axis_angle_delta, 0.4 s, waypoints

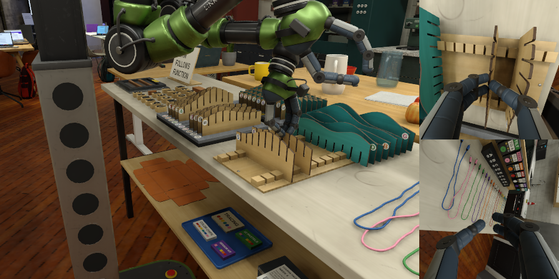R 336 -489 286, 57 -58 -59, 41 -42 81, 12, tips 0 -15 145, 12 14 147, -12 14 147. L 373 -249 96, 18 -6 -98, -97 -14 -17, 0, tips 0 8 144, 12 -7 146, -12 -7 146. Base. Camera -100 -905 381, 35 86 -36, 92 -38 -1

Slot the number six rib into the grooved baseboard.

right position: 0.0 0.0 0.0; rotation: -0.86 -0.51 0.01 0.1; gripper: 1.3; thumb: 0.0 0.0 0.0; index: 0.0 0.1 0.0; middle: 0.0 0.1 0.0
left position: 0.0 0.7 6.1; rotation: 0.00 -0.09 1.00 2.5; thumb: 0.0 -2.4 -1.4; index: 0.0 1.9 -1.0; middle: 0.0 2.0 -1.0
base: 0.0 0.0 0.0
